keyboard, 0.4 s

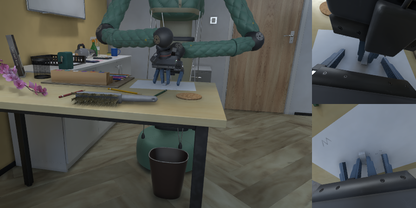R 51 200 1112, 9 97 23, -94 0 35, 16. L 55 203 1113, -27 67 -70, -93 0 36, 109. Base. Camera 958, 1 27 96, 100 -2 0

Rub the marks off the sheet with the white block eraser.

R> d2 s1 x16 L> d1 B 0 0 -0.1
